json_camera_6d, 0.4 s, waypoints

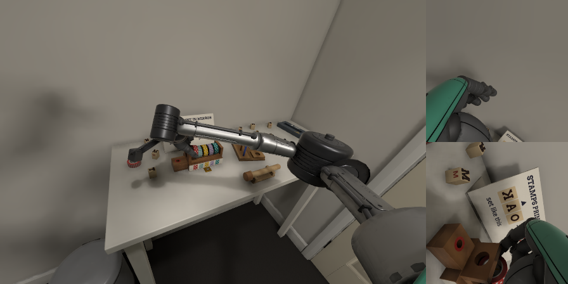R -73 28 528, 43 58 70, -44 -54 72, 23, tips 15 21 124, 15 72 125, 7 45 63, -10 43 56, -22 42 51. L -210 -144 127, 45 -15 88, 88 27 -40, 96, tips 15 12 123, 21 -106 124, 4 -106 125, -13 -107 122, -28 -104 102. Base. Head -25 21. Camera 386, 11 -83 -55
{"right": {"position": [-0.073, 0.028, 0.528], "rotation": [-0.790, 0.612, -0.024, -0.441, -0.541, 0.716], "gripper": 0.023, "thumb": [0.015, 0.021, 0.124], "index": [0.015, 0.072, 0.125], "middle": [0.007, 0.045, 0.063], "ring": [-0.010, 0.043, 0.056], "little": [-0.022, 0.042, 0.051]}, "left": {"position": [-0.210, -0.144, 0.127], "rotation": [0.179, -0.951, -0.253, 0.876, 0.271, -0.399], "gripper": 0.096, "thumb": [0.015, 0.012, 0.123], "index": [0.021, -0.106, 0.124], "middle": [0.004, -0.106, 0.125], "ring": [-0.013, -0.107, 0.122], "little": [-0.028, -0.104, 0.102]}, "base": [0.000, 0.000, 0.000], "head": [-0.436, 0.358]}

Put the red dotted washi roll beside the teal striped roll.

{"right": {"position": [-0.073, 0.032, 0.530], "rotation": [-0.780, 0.625, -0.006, -0.441, -0.544, 0.713], "gripper": 0.008, "thumb": [0.015, 0.033, 0.122], "index": [0.016, 0.060, 0.123], "middle": [0.007, 0.045, 0.062], "ring": [-0.010, 0.043, 0.056], "little": [-0.022, 0.042, 0.051]}, "left": {"position": [-0.210, -0.144, 0.126], "rotation": [0.179, -0.951, -0.254, 0.876, 0.272, -0.399], "gripper": 0.096, "thumb": [0.015, 0.012, 0.123], "index": [0.021, -0.106, 0.124], "middle": [0.004, -0.106, 0.125], "ring": [-0.013, -0.107, 0.122], "little": [-0.028, -0.104, 0.102]}, "base": [0.000, 0.000, 0.000], "head": [-0.438, 0.357]}
